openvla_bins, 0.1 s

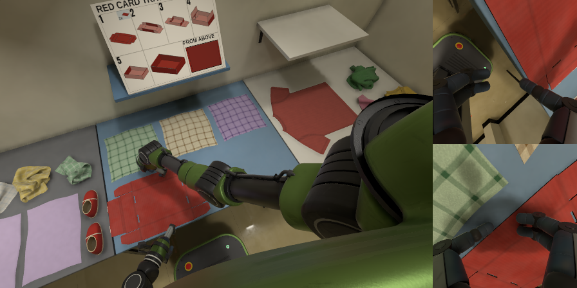R -287 139 1001, 14 53 84, 95 16 -26, 34, tips 0 -26 129, 12 25 130, -12 25 130. L -180 386 839, 15 9 98, 28 -96 4, 44, tips 0 31 129, 12 -30 130, -12 -30 131. Base. Camera 939, 0 -50 -86

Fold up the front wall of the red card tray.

129 130 127 128 128 128 69 128 128 128 128 128 128 128 128 128 128 129 129 128 128 128 90 128 128 128 128 128 128 128 128 128 128 128 128
